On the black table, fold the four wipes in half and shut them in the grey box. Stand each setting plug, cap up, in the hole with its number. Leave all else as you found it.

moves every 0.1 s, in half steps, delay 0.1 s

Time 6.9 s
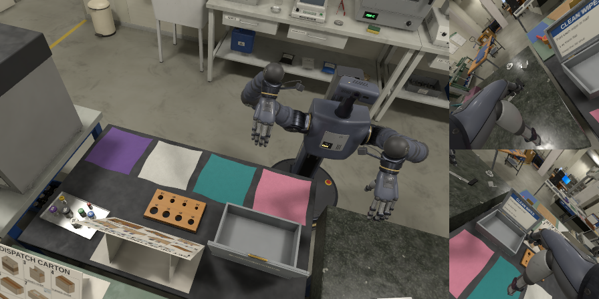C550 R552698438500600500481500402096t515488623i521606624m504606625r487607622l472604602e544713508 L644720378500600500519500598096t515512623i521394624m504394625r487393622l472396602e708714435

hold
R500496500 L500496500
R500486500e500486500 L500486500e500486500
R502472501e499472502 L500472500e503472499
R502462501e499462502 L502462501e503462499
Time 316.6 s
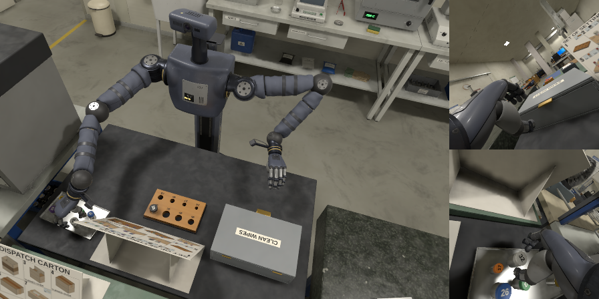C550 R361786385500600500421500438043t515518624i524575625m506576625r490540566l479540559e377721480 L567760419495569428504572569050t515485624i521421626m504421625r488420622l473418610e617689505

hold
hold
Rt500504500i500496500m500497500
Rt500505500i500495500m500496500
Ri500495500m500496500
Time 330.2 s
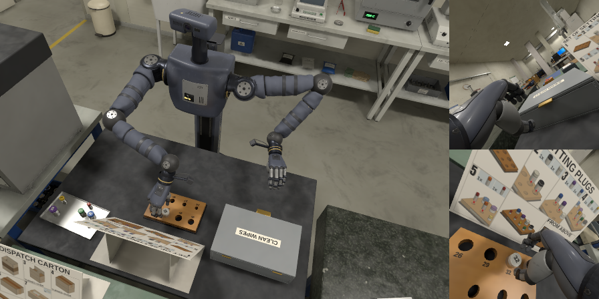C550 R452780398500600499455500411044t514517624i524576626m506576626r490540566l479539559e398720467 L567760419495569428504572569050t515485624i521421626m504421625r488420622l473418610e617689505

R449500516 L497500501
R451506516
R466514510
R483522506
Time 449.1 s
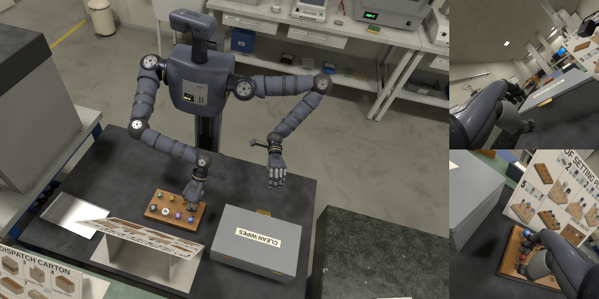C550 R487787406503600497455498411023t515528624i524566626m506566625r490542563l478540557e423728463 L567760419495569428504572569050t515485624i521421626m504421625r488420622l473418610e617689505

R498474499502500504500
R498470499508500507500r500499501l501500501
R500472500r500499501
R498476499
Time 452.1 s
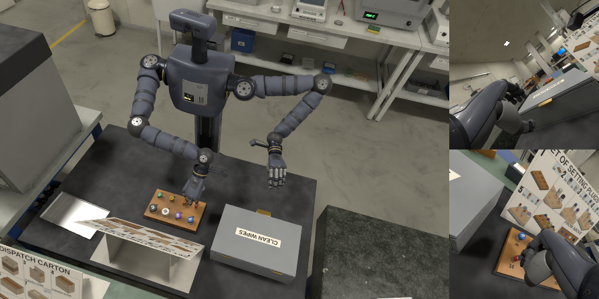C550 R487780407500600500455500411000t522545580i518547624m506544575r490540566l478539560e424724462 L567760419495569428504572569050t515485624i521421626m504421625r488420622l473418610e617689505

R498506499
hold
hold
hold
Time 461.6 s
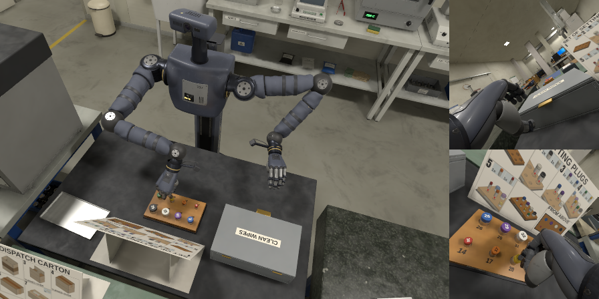C550 R458782414500600499455499411000t521544580i518547624m506544575r490540566l478539560e395724469 L567760420495569428504572569050t515485624i521421626m504421625r488420622l473418610e617689505

R499520502i499501500
Ri499502501
R500522504i499503501
Ri499503501
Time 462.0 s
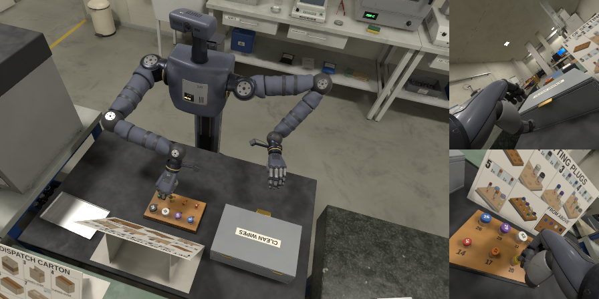C550 R458782414500600498455499411000t521544580i518545624m506544575r490540566l478539560e395724469 L567760420495569428504572569050t515485624i521421626m504421625r488420622l473418610e617689505

Ri499504501
Ri499505501
hold
Ri499504501
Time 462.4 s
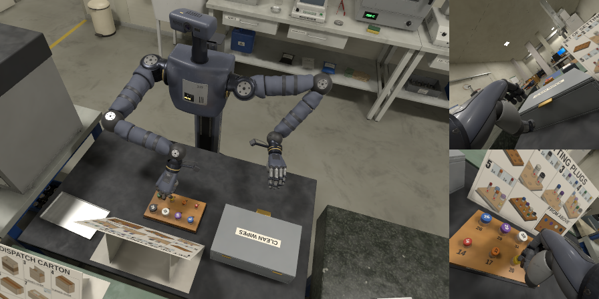C550 R458782414500600498455498411000t521544580i518545623m506544575r490540566l478539560e395724469 L567760420495569428504572569050t515485624i521421626m504421625r488420622l473418610e617689505

Ri499505502
R499522506i499506503
R497526505i499504502
R497528505i499505502e502520504
R497530505i499504501
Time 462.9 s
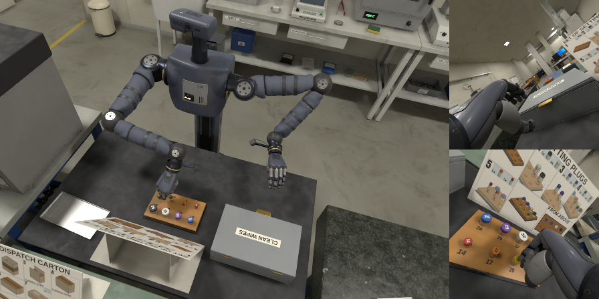C550 R458783414500600498455498411000t521544580i518545624m506544575r490540566l478539560e395724469 L567760420495569428504572569050t515485624i521421626m504421625r488420622l473418610e617689505

R497530505 L498500496
R499530506i499506502
R500530507i498507503
Ri498508503 L499502497
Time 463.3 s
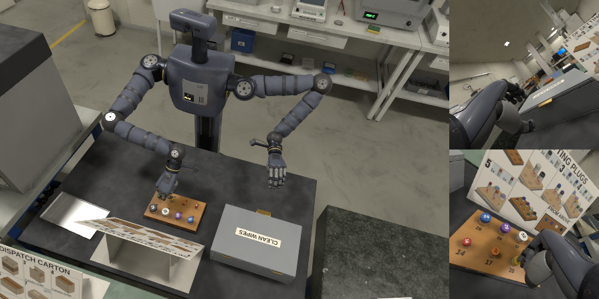C550 R458783414500600498455498411000t521544580i518543622m506544575r490540566l478539560e395726470 L567760420495569428504572569050t515485624i521421626m504421625r488420622l473418610e617690505

Ri498507502
Ri498509502
Ri498507502
Ri498508502
Ri498509502
hold
Ri498510503
R498532503i498511503
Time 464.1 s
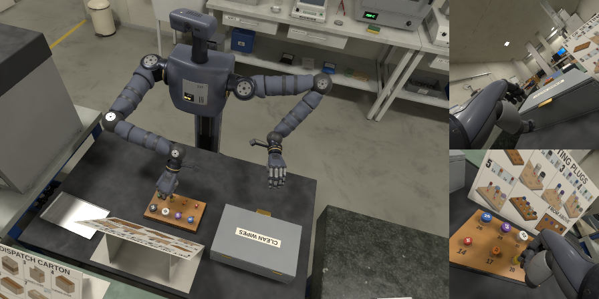C550 R458783414500600498455498411000t521543580i518544623m506544575r490540566l478539560e395726470 L567760420495569428504572569050t515485624i521421626m504421625r488420622l473418610e617690505

hold
R498534503i498512503
Ri498513503
R496536502
Ri497514504
hold
Ri497515504
R498538503i497518504
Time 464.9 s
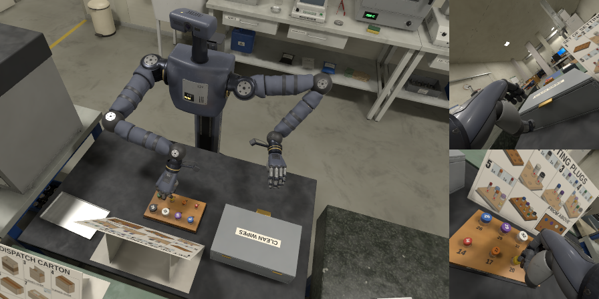C550 R458783414501600497455498411000t521544580i518544623m506544575r490540566l478539560e395726470 L567760420495569428504572569050t515485624i521421626m504421625r488420622l473418610e617690505

hold
Ri497519504
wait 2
R497528501
R497520501i497519504
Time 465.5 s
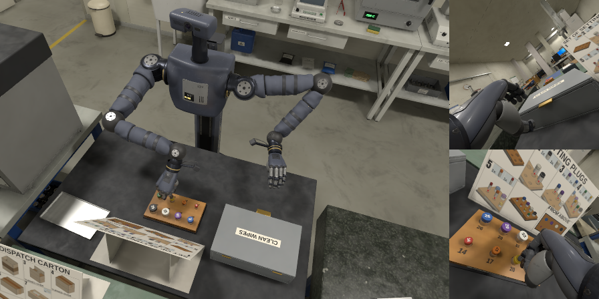C550 R458783414501600497455498411000t521544580i518545624m506544575r490540566l478539560e395726470 L567760420495569428504572569050t515485624i521421626m504421625r488420622l473418610e617690505

R497510501i497519504
R497500501i496519504
R493492500i497517503
R492482502i499505501
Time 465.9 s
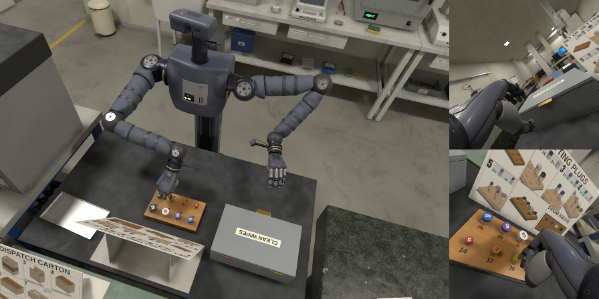C550 R458782415500600499455499411000t521544580i516557627m506544575r490540566l478539560e395725470 L567760419495569428504572569050t515485624i521421626m504421625r488420622l473418610e617690505

R483474506i501493499
R471474511i502488497
R458482512i502489497
R452490514
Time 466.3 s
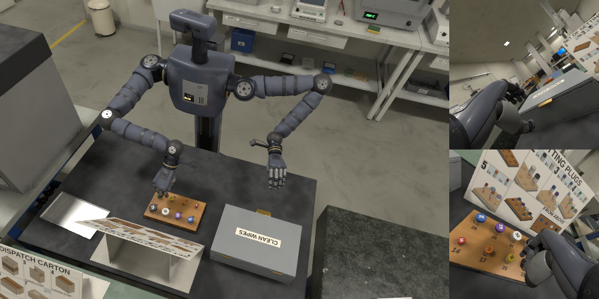C550 R454778416500600500455500411000t521544580i516555626m506544575r490540566l478539560e391722471 L567760419495569428504572569050t515485624i521421626m504421625r488420622l473418610e617689505

R455496513i501496499
R466498510i500497499
R484500504i500498500
Ri500501500
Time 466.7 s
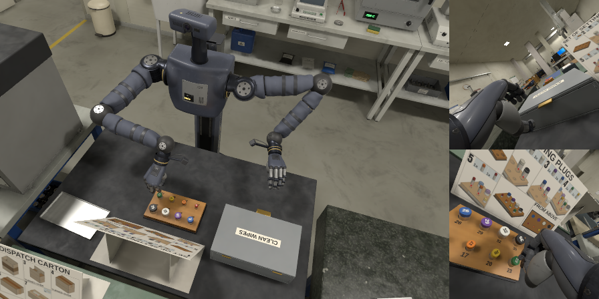C550 R445776419500600500455500411000t521544580i517547624m506544575r490540566l478539560e383720475 L567760419495569428504572569050t515485624i521421626m504421625r488420622l473418610e617690505

R500502500
hold
Ri500502501
hold
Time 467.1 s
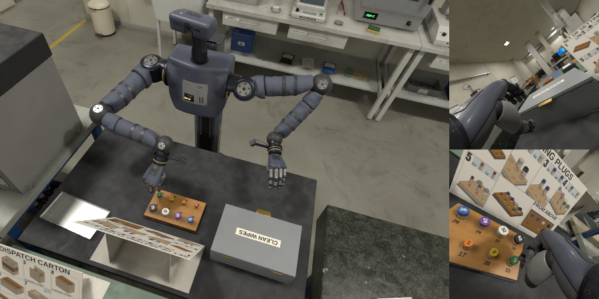C550 R445776419500600500455500411000t521544580i518546624m506544575r490540566l478539560e383720476 L567760419495569428504572569050t515485624i521421626m504421625r488420622l473418610e617690505

hold
R499482506i499501500 Lt500504500i500497500m500496500r500497500l500497500
R496460514 Li500496500
R492446521 Lt500506500i500494500m500494500r500494500l500494500
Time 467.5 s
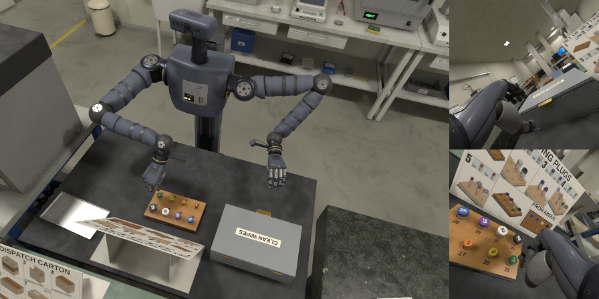C550 R444773419500600500455500411000t521544580i517547624m506544575r490540566l478539560e382720476 L567760419495569428504572569053t515487624i521419626m504419625r488418622l473416610e617690505

R488442528 Lt500503500i500497500m500497500r500497500l500497500
R484446535 Lt501506500i500494500m500494500r500494500l500495499
R480454542500502500500 Lt501504500i500497500m500496500r500497500l500498499
R475462546500506500500i500502501 Lt500507500i500493500m500493500r500493500l500493498
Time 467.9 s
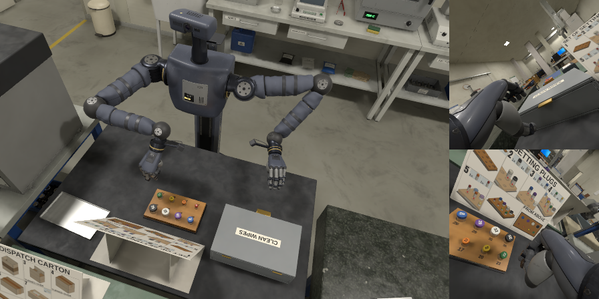C550 R441762426500600499455499411000t521544580i518546624m506544575r490540566l478539560e378713478 L567760419495569428504572569065t515493624i521413626m504413625r488413622l473411609e617690505

R473464549502508501500 Lt500504500i500496500m500496500r500496500l500496499
R469468554503508499500 Lt500507500i500493500m500493500r500493500l500494498
R464470558500510500500e467462532 Lt500504500i500496500m500496500r500496500l500497499e500502500
R460472565500514500500e470436536 Lt500507500i500493500m500493500r500493500l500494497
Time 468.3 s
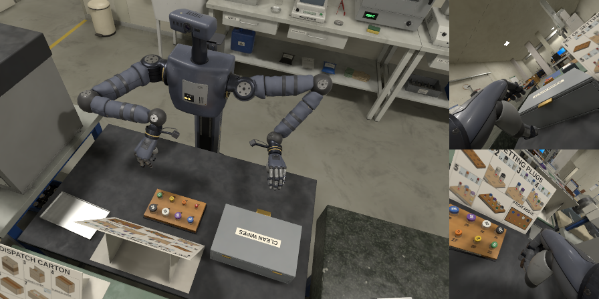C550 R435754438500600500450500414000t521544580i518547624m506544575r490540566l478539560e371709483 L567760419495569428504572569079t515500624i521406626m504406625r487406622l472405607e617690505

R458476568502516501500e466426543 Li500496500m500496500l500496498
R454484571502518501500e467438548 Lt500507499i500494499m500493500r500493500l500494497
R452488570503518499500e467456553
R457492561503516499500e470476547 Lt500506499i500494499m500493500r500494500l499494497
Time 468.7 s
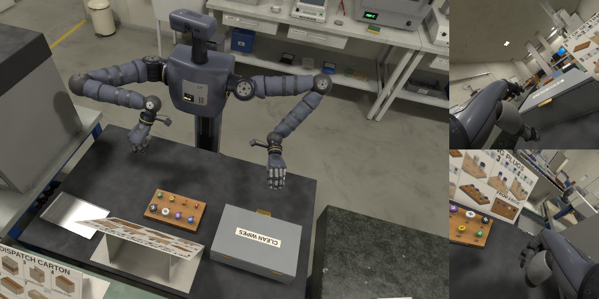C550 R425749453500600499439499421000t521544580i518548624m506544575r490540566l478539560e364696493 L567760419495569428504572569093t515507624i521399625m504399625r487398622l473400605e618690505

R467498548502512501500e479482536
R482500527500508500500e490488522
hold
R500500500502500501500
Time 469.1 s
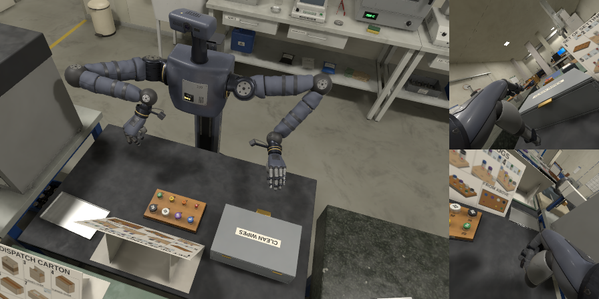C550 R420748461500600499433500426000t521544580i518548624m506544575r490540566l478539560e359691501 L567760419495569428504572569096t515512623i521396625m504394626r487393622l472396602e618690505

hold
hold
R500500500t500500508i499509502m500500503r500500501
Rt498492529i499528504m499502520r500499513l501498505
Rt496467543i501545503m498522542r499507537l500500526
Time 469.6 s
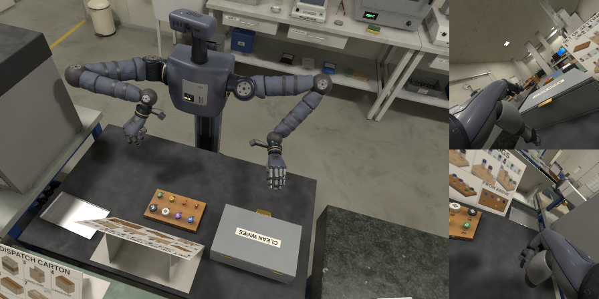C550 R419749461500600500433500425000t521544582i517549625m506544575r490540566l478539560e359691501 L567760419495569428504572569096t515512623i521396625m504394625r487393622l472396602e618690505

Rt495449533i503546499m498555544r498544553l497525546
Rt496455514i502530497m499553528r498561541l493559538
Rt498473500i503518496m500538508r499551516l494562514
Rt499489498m500517500r500524500l498536497
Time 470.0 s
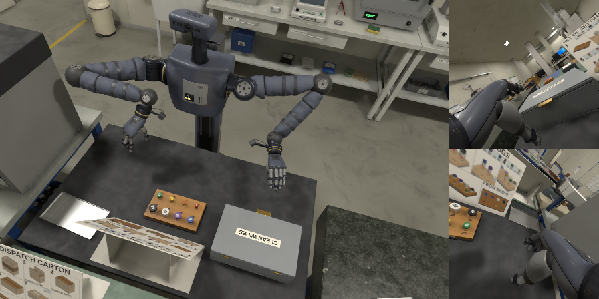C550 R420749461500600500433500425079t516499625i519597627m504589625r488577622l474563608e359691501 L567760419495569428504572569096t515512623i521396625m504394625r487393622l472396602e618690505

Rt500495499r500513498l500514494
Rl500507496
Ri500501500r500505499
hold
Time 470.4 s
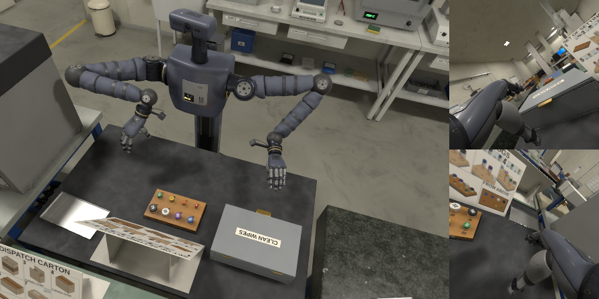C550 R420749461500600500433500425096t515488623i521605624m504606626r488606622l472602604e359691501 L567760419495569428504572569096t515512623i521396625m504394625r487393622l472396602e618690505

hold
hold
hold
hold
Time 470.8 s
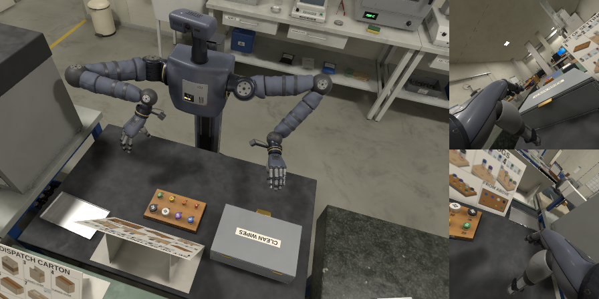C550 R420749461500600500433500425096t515488623i521604625m504606626r488607622l473601604e359691501 L567760419495569428504572569096t515512623i521396625m504394625r487393622l472396602e618690505

hold
hold
hold
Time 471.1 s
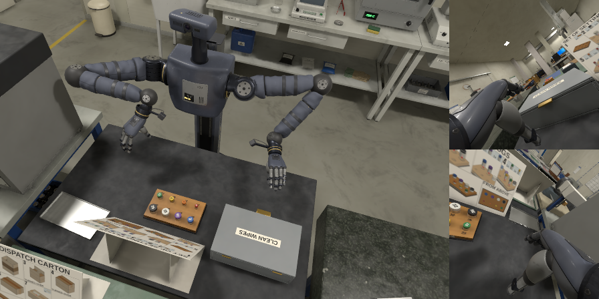C550 R420749461500600500433500425096t515488623i521604625m504606626r488607622l473601604e359691501 L567760419495569428504572569096t515512623i521396625m504394625r487393622l472396602e618690505

hold
hold
hold
hold
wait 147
done
